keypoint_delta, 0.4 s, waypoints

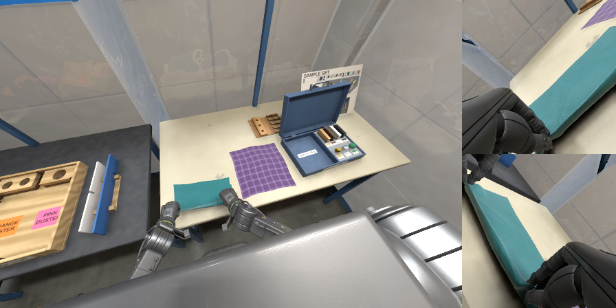R -26 694 234, -5 97 24, -57 -22 79, 0, tips 13 31 105, 20 42 105, 6 41 104, -8 36 47, -18 35 43. L -231 696 188, -5 97 24, 12 25 -96, 0, tips 12 -31 106, 16 -42 105, 7 -41 106, -9 -36 47, -18 -35 43. Base. Head -15 55. Camera 1542, 0 82 57, 100 0 0

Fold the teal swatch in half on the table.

R499498500525509466477490533t500480499i500524500m499527500r500499506l501498506 L500498499504511459494490543t501522498i504474501m499474499r500502507l501502506 B500500500
